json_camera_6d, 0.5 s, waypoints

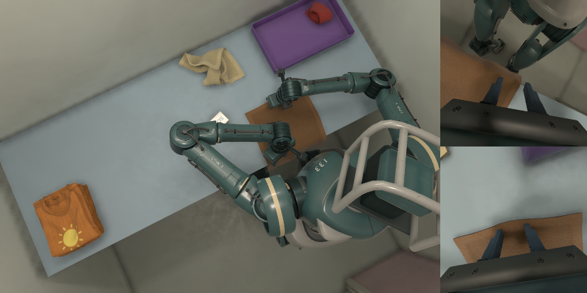R 226 -176 1281, -5 6 100, 92 -38 7, 44. L 217 46 1192, 13 41 90, -75 64 -18, 44. Base. Camera 2061, 0 -13 -99
{"right": {"position": [0.226, -0.176, 1.281], "rotation": [-0.383, -0.923, 0.032, 0.922, -0.380, 0.069], "gripper": 0.044}, "left": {"position": [0.217, 0.046, 1.192], "rotation": [0.651, 0.650, -0.393, -0.748, 0.638, -0.184], "gripper": 0.044}, "base": [0.000, 0.000, 0.000]}

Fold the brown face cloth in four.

{"right": {"position": [0.203, -0.212, 1.284], "rotation": [-0.419, -0.908, -0.010, 0.905, -0.419, 0.075], "gripper": 0.044}, "left": {"position": [0.217, 0.047, 1.193], "rotation": [0.651, 0.650, -0.393, -0.748, 0.638, -0.184], "gripper": 0.044}, "base": [0.000, 0.000, 0.000]}
